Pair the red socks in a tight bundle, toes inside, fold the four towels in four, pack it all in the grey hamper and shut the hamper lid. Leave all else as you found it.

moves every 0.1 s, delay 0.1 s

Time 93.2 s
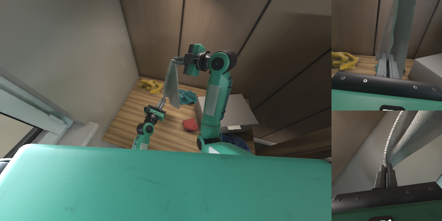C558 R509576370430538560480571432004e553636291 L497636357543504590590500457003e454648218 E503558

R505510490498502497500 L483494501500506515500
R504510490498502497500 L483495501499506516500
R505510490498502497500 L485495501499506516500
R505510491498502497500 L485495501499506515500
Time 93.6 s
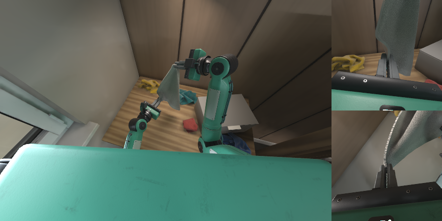C558 R511581366433542561481570431004e555638288 L490634358548515586584519449003e447650222 E503558

R505510490498502497500 L484496501499506515500
R505510490498502497500 L484494501499506515500
R505510490498502497500 L484495500499506515500
R505510490498502497500 L485495500500506515500
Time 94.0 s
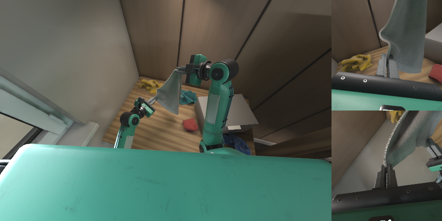C558 R513585363437547562482569430004e556640285 L484633358551527581574535442003e437652229 E503558

R505510491498502497500 L485495501500506516500
R505509491499502497500 L485495501499506516500
R506510490499502497500 L485495501499506515500
R506510490498502496500 L485495501499507515500e474496524
